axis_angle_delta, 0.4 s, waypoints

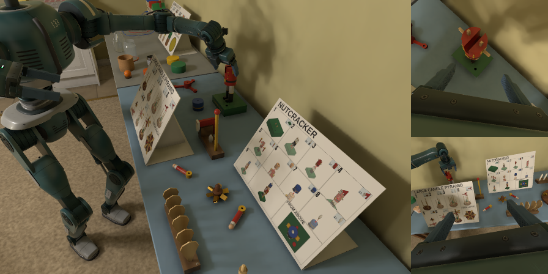R 378 -152 1155, 55 73 -41, 81 -58 6, 110. L 545 490 991, 8 49 -87, 99 -16 0, 97. Base. Camera 1014 -487 1474, -40 68 -62, 86 51 0

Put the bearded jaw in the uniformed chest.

right position: 0.0 0.0 0.0
left position: -0.1 -5.8 0.0; rotation: 0.00 0.01 -1.00 30.7
base: 0.0 0.0 0.0
